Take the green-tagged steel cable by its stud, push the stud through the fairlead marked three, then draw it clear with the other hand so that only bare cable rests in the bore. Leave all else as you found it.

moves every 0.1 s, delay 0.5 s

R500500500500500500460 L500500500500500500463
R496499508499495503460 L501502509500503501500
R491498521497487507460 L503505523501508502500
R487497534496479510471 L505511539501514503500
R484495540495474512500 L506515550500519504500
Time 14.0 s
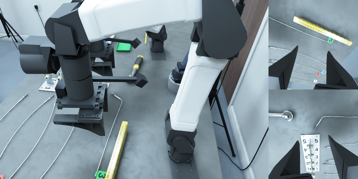C540 R481606400503600503504503400075 L483600336503600501503501400075

R482495543494472513500 L506517557500521504500
R483496544495471513500 L507517558500522504500
R484497545495471513500 L506517560500522504500
R484498544495470513500 L505517562500522505500
R485499543495471512500 L503518561500521505500
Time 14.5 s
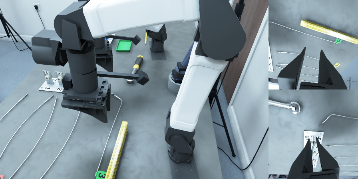C540 R477606409493600499527501404016 L484603348501600501486501401038

R485499543495471512500 L502519560501522506500
R487499539495473511500 L502525548501520505500
R489499534495476510500 L504533532500516504500
R493499522497483507500 L503534517499511502500
R497499511 L503531505498507501500
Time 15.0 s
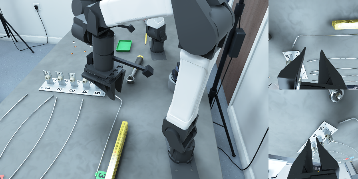C540 R470606427478596484564502423016 L486610373495600503454500411038

R499500504 L502522500
R500500501499499501500 L501513498
hold
hold
L500505497499501500484
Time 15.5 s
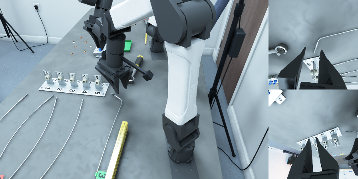C540 R465605442472591470586510450016 L488622390490599507433499425038

L498503494500501500500
L497502492501501500500
L497506492501500499500
L498511494500500499500
L499513497500500499500
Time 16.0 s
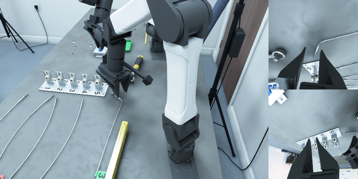C540 R465606442472591470587510451016 L488625390490599507432498426036

L500513499
L500511499
hold
L501508498499500499478
hold
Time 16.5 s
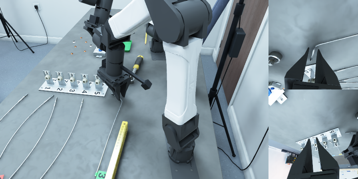C540 R465606442472591470587510451016 L487628387491599506432499427022

hold
hold
hold
hold
L496489495494501504500
